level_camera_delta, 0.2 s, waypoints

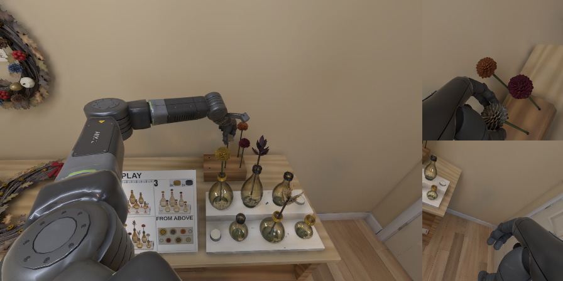R 533 230 -98, 0 100 0, 30 0 95, 43, tips 15 18 124, 24 76 126, 7 76 125, -10 40 66, -21 39 60. L 74 450 610, 0 100 0, -47 0 -88, 37, tips 15 -21 124, 24 -73 125, 6 -73 125, -10 -41 60, -22 -40 55. Base. Head 43 37. Camera 1495, 0 60 80, 100 0 0

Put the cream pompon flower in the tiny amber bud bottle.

R500500500500500500501t500501500i500499500r500500500l500500499 L500467499500500500497t500498500i500502500m500501500r500500503l501501502 B500500500
